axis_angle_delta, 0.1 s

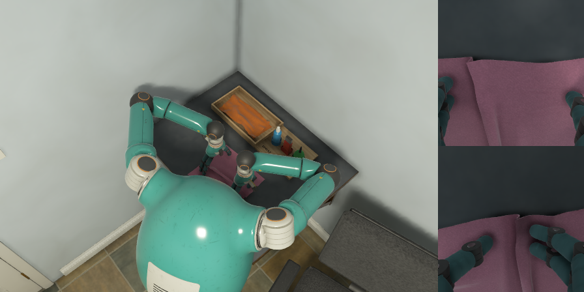R 312 -35 17, 0 1 -100, -88 47 1, 42, tips 0 -30 146, 12 29 146, -12 29 146. L 389 125 16, -1 1 -100, 89 -46 -1, 126, tips 0 73 146, 12 -74 147, -12 -75 147. Base. Camera -445 -296 1550, 50 24 -83, 41 -91 -2

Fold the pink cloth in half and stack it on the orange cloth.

right position: 0.0 0.0 -0.2; rotation: 0.33 0.94 0.02 0.4; gripper: 4.4; thumb: 0.0 -0.1 0.0; index: 0.0 0.1 0.1; middle: 0.0 0.0 0.1
left position: 0.4 -0.1 -0.3; rotation: 0.53 0.83 0.14 0.7; thumb: 0.0 0.2 0.0; index: 0.0 0.0 0.0; middle: 0.0 0.1 0.0
base: 0.0 0.0 0.0
